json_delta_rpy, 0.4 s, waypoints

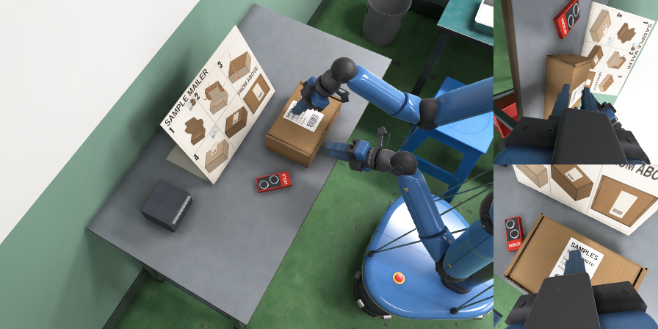R 668 5 907, 44 33 -84, 62 -78 1, 0. L 506 89 921, 90 1 -43, 43 1 90, 25. Base. Camera 375 766 2180, 24 -36 -90, -87 -50 -3

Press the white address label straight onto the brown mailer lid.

{"right": {"position": {"x": -16.9, "y": -2.8, "z": -6.0}, "rotation": {"roll": 0.5, "pitch": 0.4, "yaw": -16.9}}, "left": {"position": {"x": -1.4, "y": 102.9, "z": 0.0}, "rotation": {"roll": 0.0, "pitch": 23.2, "yaw": 0.2}, "grip": 0.90}, "base": {"forward": 0.3, "left": -0.2, "turn_left": 0.0}}
